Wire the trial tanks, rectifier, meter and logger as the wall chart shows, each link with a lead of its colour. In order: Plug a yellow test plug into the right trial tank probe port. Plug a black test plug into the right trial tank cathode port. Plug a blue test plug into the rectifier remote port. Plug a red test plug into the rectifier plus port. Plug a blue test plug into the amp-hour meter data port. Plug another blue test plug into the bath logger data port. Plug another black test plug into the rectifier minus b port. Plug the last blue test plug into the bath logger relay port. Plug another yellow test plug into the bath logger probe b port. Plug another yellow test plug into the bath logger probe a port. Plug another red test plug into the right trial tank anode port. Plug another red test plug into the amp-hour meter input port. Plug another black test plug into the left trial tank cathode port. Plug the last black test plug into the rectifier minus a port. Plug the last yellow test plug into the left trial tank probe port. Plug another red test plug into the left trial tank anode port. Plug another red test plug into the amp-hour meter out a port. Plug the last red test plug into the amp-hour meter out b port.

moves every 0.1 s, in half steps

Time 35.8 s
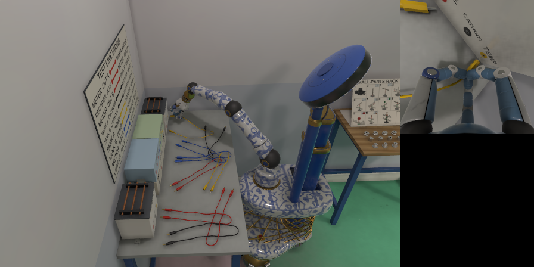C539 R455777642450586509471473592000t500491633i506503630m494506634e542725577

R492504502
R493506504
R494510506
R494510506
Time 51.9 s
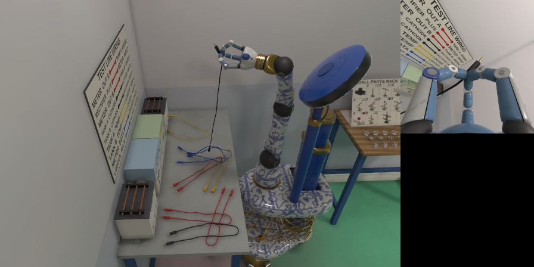C539 R519619521406490534534450579000t500492632i506503629m493506633e596695536

hold
hold
R499490503501500504500
R497476505503500510500
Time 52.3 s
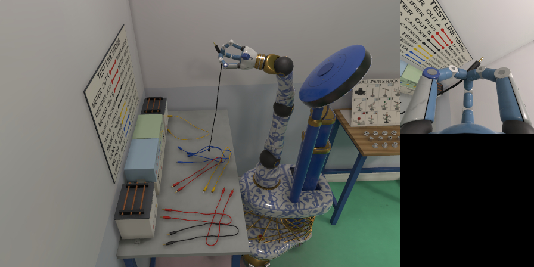C539 R518618521407488534535450579000t500492632i506503629m493506633e596695536

R499460509506500519500
R500448513508500525500
R500442513509498527500
R497442511510500526500
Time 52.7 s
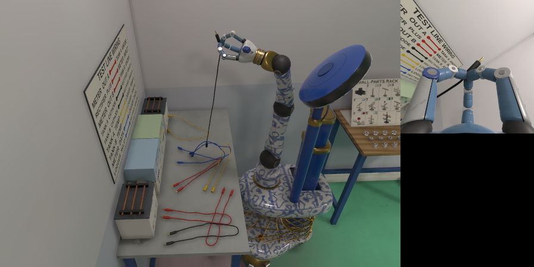C539 R518607523410472532542452577000t500492632i506503629m493506633e596695536

R499448511510500524500t500500501i499499503m499498500
R499456509509500520500
R500468506505500517500
R499482504504500511500t500501499i497498501
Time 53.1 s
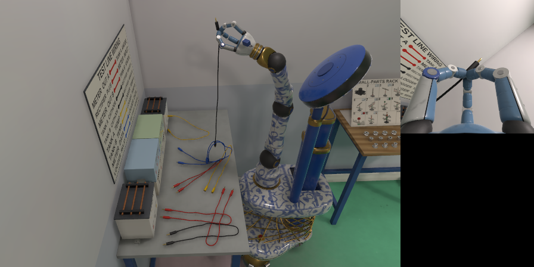C539 R518597525415458531549454574001t500490634i505503632m491506634e596695536

R501492502i496498501
R500496500
Rt500505496i497499497m505497496
Rt500509494i492496493m511495492
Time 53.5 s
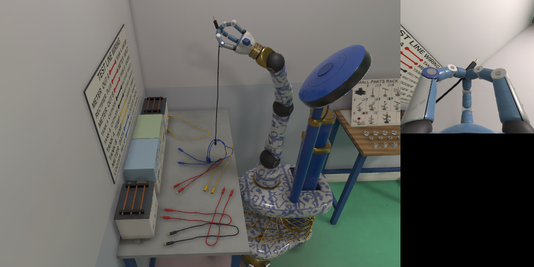C539 R518596525416455530551455574001t500489634i504502633m490505634e596695536

Rt500513490i488493488m516492487
Rt500513490i487492488m516491486
hold
hold
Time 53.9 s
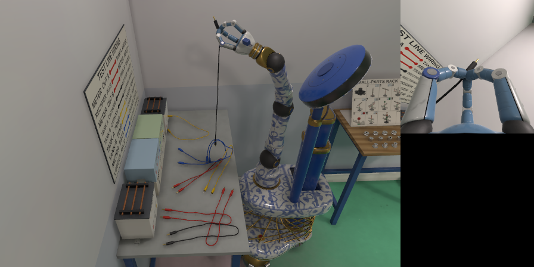C539 R518596525416455530551455574000t500490634i503502632m491505634e596695536

hold
hold
hold
hold
